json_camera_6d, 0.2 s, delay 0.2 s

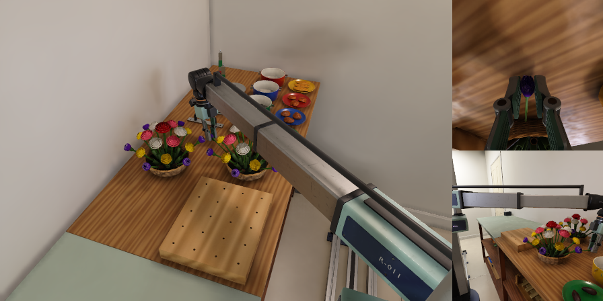R -59 -59 1297, 15 87 48, 76 -41 51, 16. Camera 773, 1 -77 -64
{"arm": {"position": [-0.059, -0.059, 1.297], "rotation": [-0.633, -0.287, 0.719, 0.760, -0.407, 0.507], "gripper": 0.016}}

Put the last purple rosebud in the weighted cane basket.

{"arm": {"position": [-0.057, -0.106, 1.259], "rotation": [-0.661, -0.489, 0.570, 0.750, -0.458, 0.477], "gripper": 0.015}}
